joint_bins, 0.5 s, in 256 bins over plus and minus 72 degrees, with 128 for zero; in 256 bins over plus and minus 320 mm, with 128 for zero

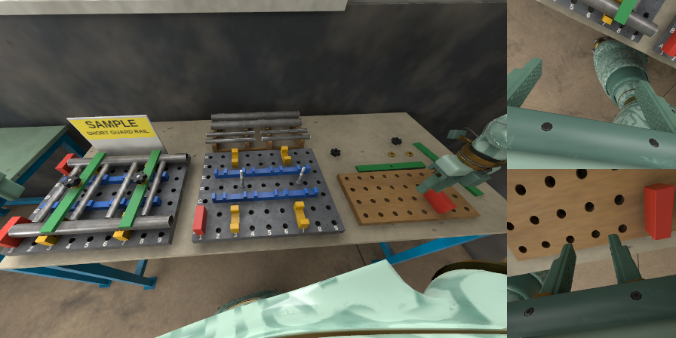R joints 76 110 -87 107 117 -84 32, 268 -588 107, 2 1 -100, -19 -98 -1, 40. L joints 169 66 -141 123 -97 114 -172, 347 332 327, 0 -1 -100, 0 -100 1, 110. Torso joints 335. Base. Head -15 51. Camera 141 -20 524, 61 -16 -77, -26 -97 0

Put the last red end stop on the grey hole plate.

132 122 118 89 137 133 91 92 128 128 128 128 128 128 128 255 128 128 128 128 128 128
